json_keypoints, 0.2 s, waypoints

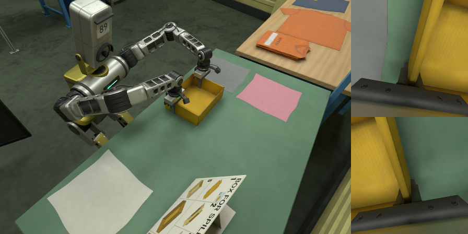R 412 94 843, 0 0 -100, -17 -99 0, 9. L 458 351 840, 0 0 -100, -17 -99 0, 9. Base. Camera 729 -552 1622, -28 59 -76, 89 45 2
{"right": {"points": [412.3, 94.3, 962.8, 414.3, 108.6, 842.8, 409.3, 80.0, 842.8]}, "left": {"points": [457.4, 351.1, 960.1, 455.2, 336.4, 840.2, 460.1, 365.0, 840.1]}, "base": [0.0, 0.0, 0.000]}

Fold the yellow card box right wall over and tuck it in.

{"right": {"points": [412.3, 94.8, 962.8, 414.2, 107.5, 842.8, 409.5, 81.1, 842.9]}, "left": {"points": [457.4, 350.4, 960.1, 455.4, 337.1, 840.1, 459.9, 364.3, 840.2]}}
